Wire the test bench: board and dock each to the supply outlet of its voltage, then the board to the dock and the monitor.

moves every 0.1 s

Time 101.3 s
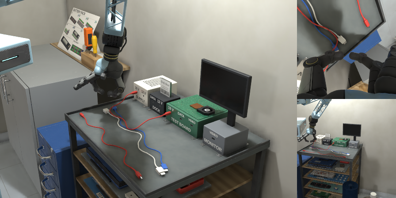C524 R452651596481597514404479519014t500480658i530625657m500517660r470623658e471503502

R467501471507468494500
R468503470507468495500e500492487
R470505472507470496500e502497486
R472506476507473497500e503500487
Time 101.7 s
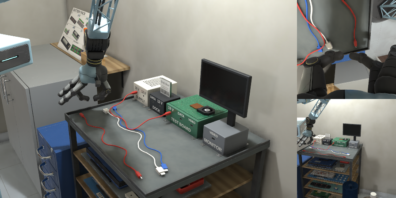C524 R437652582484597517407491465014t500480658i530625657m500517660r470623658e471498498

R480505482506480498500
R487504488504487499500
R494502494502494500500
hold
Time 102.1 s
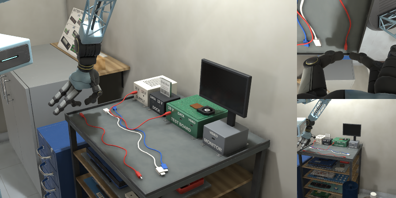C524 R430654577482596520417496445014t500480658i530625657m500517660r470623658e471498495

hold
R500507501496500498500
R499515502492499495500e495506531
R498525504487499492500e494516544
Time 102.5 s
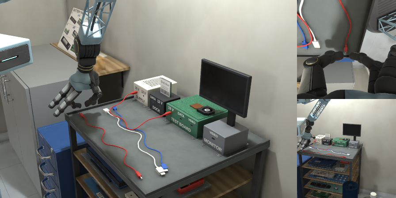C524 R430657577485598514417495444014t500480658i530625657m500517660r470623658e471499500

R499531504485499490500e491521553
R499528503488499492500e491519545
R499520502493499495500
R500512499
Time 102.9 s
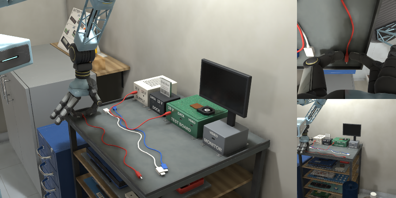C524 R430667578495600498417495444014t500480658i530625657m500517660r470623658e468507517

R499507499
hold
R499503500t500500501
hold
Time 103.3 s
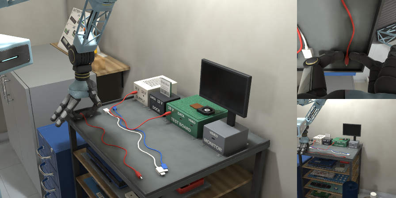C524 R430670578496600497417496444013t500481657i530625657m500517660r470623658e467508519

Rt500500502
Rm500498500
Rt500503501m500495500
Rt500503501
Rt500503501m500495500
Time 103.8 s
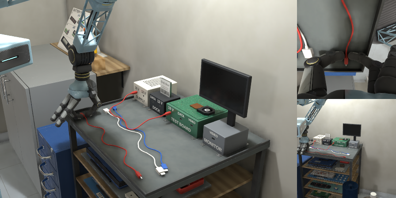C524 R430670578497600497417496444009t500482657i530625657m500515660r470623658e467508519

Rt500503501m500495500
Rt500501499i500499501m500494497r500501499
Rt500510495i500495504m500482489r500498502
Rt500517490i500493506m500473480r500494505
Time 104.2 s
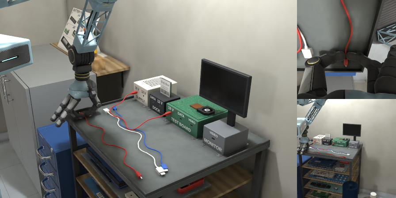C524 R430670578496600497417495444000t500485656i530623658m500508658r470622659e467508519

Rt500518490i500493506m500474481r500491507
R500499499t500515492i500492506m500477484r500491507
R500496499t500513493i500492506m500479486
R500490500500501500500t500512494i500492505m500481488
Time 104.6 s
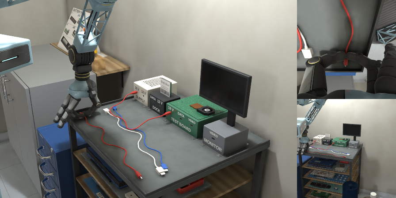C524 R430669578496600497417495444000t500487656i530614666m500508658r470610669e467508519

R502483501500503500500t500510496i500494504m500484491r500503498
R508477504500508501500t500508497m500487493r500504497
R516472507500515503500t500506498m500490495r500505496
R526473510501524504500t500504499i500501499m500493497r500505496e507491472
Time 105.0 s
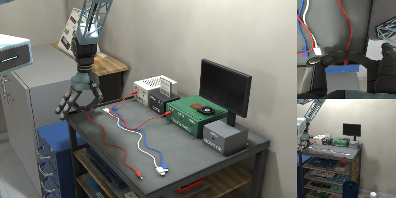C524 R433662579495600497413494451000t500487657i530608669m500509660r470611668e467501514

R533477514502532505500t500502499i500505497m500495498r500507495
R535485515502535506500i500507495r500508494
R536492516503535505500t500503498i500506496r500507494
R536497516504535504500i500504497r500505496
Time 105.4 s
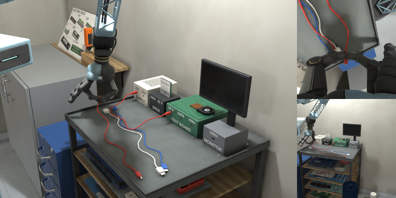C524 R446653585488599504401488496000t500487658i530613666m500509660r470616664e470501503

R536500515505535504500i500503498
R535503515505535503500
R535507515505535502500e501503500
R533511515505533501500i500501499r500501499
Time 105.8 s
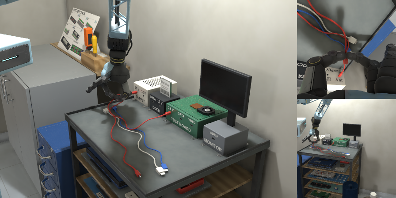C524 R464654593489598518417481552000t500487658i530617663m500509660r470619662e472502501

R530514513506530501500
R522512510505523500500
R514508506503515499500
R506504503501507499500
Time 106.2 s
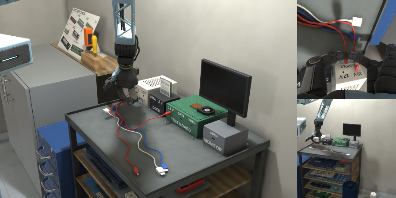C524 R474659598495596526439476576000t500487658i530618663m500509660r470618663e470503506

hold
hold
hold
hold
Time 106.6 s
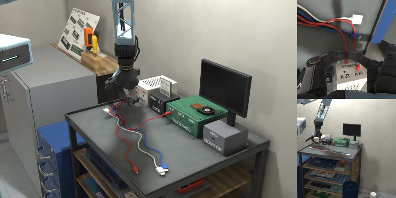C524 R475660598496596527442476578000t500487658i530618663m500509660r470617663e470502508

hold
Ri500502498r500506495
Ri500508493r500507494
Rr500507494
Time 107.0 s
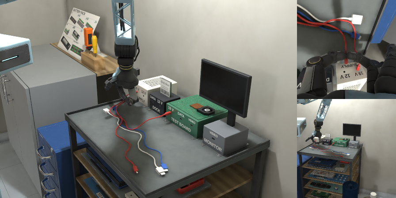C524 R475660598496596527442476578000t500487658i530619662m500509660r470620662e470502508

Rr500505495
hold
hold
Rr500504496
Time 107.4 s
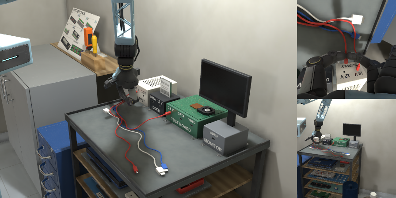C524 R475660598496596527442476578000t500487658i530626656m500509660r470623658e470502508

hold
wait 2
R502500502501502502500
R506499504501504505500
R511499507501506507500
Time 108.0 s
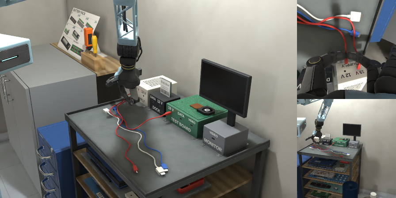C524 R476659600493596528446473580000t500487658i530626656m500509660r470624658e472505505

R514499509501506507500
R513499509501504505500
R509499506
R504499503
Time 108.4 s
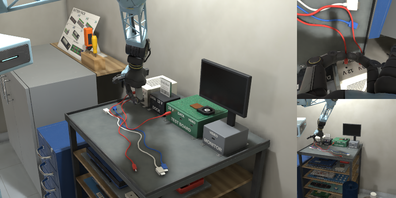C524 R481659603489595529452469582000t500487658i530626656m500509660r470624658e475514500

hold
R500500500
hold
hold
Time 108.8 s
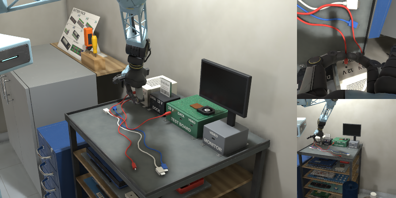C524 R481659603489595529452469582000t500487658i530626656m500509660r470624658e475514500

hold
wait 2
R501499502
R503499503
R504500504
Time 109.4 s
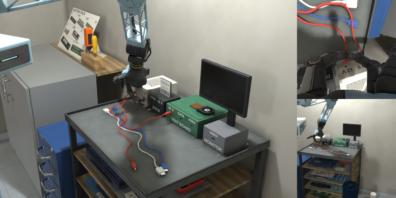C524 R482659604489595529452469582000t500487658i530626656m500509660r470624658e475514500

R505500504
R505500503
R504500502
R505500503
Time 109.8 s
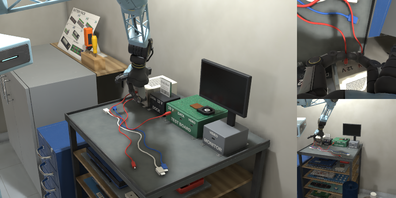C524 R484659605489595529452469582000t500487658i530626656m500509660r470624658e475516500

R506499504
R506499504
R508499504
R509499505
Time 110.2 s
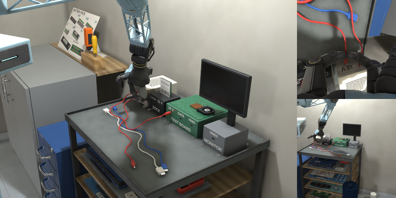C524 R485659606489595529452469582000t500487658i530626656m500509660r470624658e475517501

R510499506
R509498506
R510498507
hold
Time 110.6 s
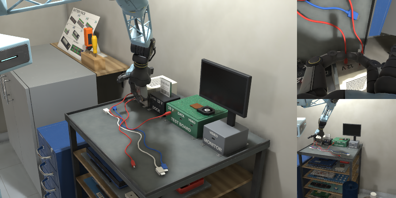C524 R486659607488595529452469582000t500486658i530626656m500508660r470624658e476518501

hold
R508499506
R507499505
R504499503
R502499501
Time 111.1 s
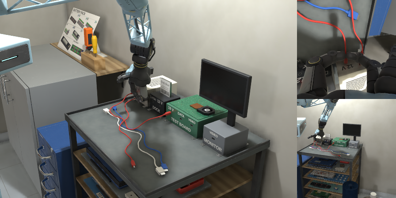C524 R486659607489595529452469582000t500486658i530626656m500508660r470624658e475518501

R500499500
R499499499
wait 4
R499499499
hold
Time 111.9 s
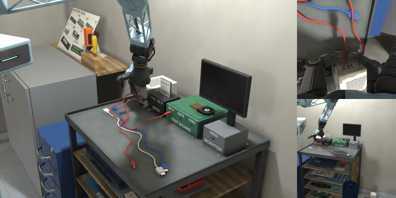C524 R485659606489595529452469582000t500487658i530626656m500508660r470624658e475517501

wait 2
Rt500498500i500499501m500505500r500501499
Rt500494500m500510499
Rt500492500m500512500r500503498
Rt500494500m500506500r500503497
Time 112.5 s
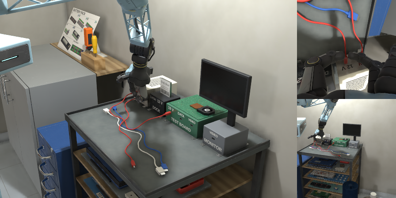C524 R485659606489595529452469582011t500482658i530625657m500516660r470623658e475517501

Rt500498500r500502498
Rm500499500
R499498499
R498495499
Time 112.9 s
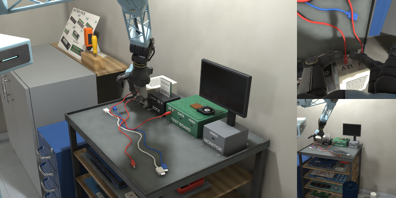C524 R485659606489595529452469582014t500480658i530625657m500518660r470625656e475516501

R496489494500502500500
R493483486500505500500e497477491
R492483475499510499500e492463492
R494487466498515498500
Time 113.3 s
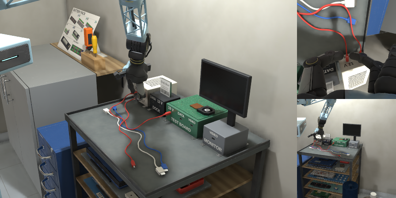C524 R483653600492595530458470586014t500480658i530625657m500518660r470625656e473506498

R496491461498519497500
R498495459498521497500
R500498459497521498500
R500499461497520498500
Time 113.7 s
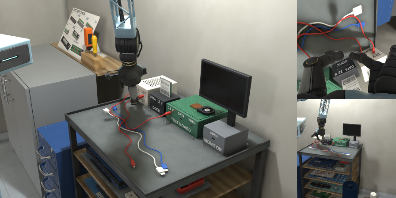C524 R482651585503596528481473594014t500480658i530625657m500518660r470625656e462484507

R500499464497519498500
R500499466496518498500
R501500467496517498500
R501500462496520498500
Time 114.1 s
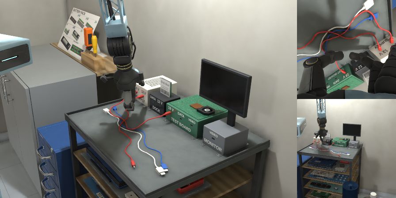C524 R483650567514597521511477597014t500480658i530625657m500518660r470625656e448473525

R500500455495524498500
R501500450494526498500
R502501445493528499500
R502502442493530499500
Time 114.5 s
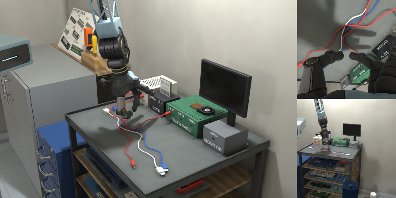C524 R484650545522597508547483587014t500480658i530625657m500518660r470625656e438471536

R501502441493531500500
R501502441493531501500
R502504440493530501500
R502506442494529502500
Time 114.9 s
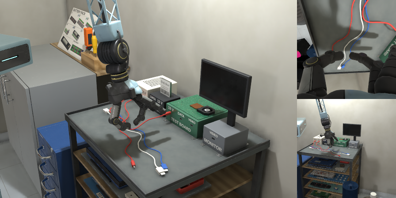C524 R485651520520597489581489558014t500480658i530625657m500518660r470625656e439472537

R502506445494528503500
R502506451495525503500
R501505465496518502500
R500503480498510501500
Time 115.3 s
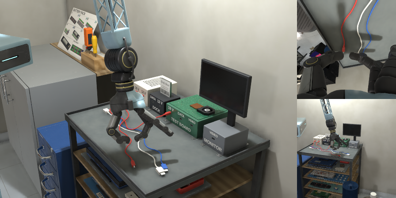C524 R485653499511597477597495525014t500480658i530625657m500518660r470625656e446475529

R500501492499504501500
R500501498
hold
hold
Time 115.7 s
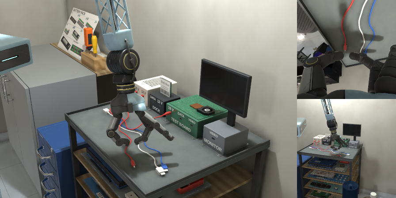C524 R485653497509597476598496522014t500480658i530625657m500518660r470625656e448475528

hold
R500507498504500501500
R499514497508500502500
R500519495510500502500
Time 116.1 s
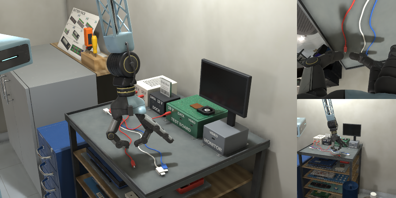C524 R485656497508598481598496521014t500480658i530625657m500518660r470625656e452476521

R500519496511499502500
R499520497511499502500
R500519496510500502500
R500518497508500501500
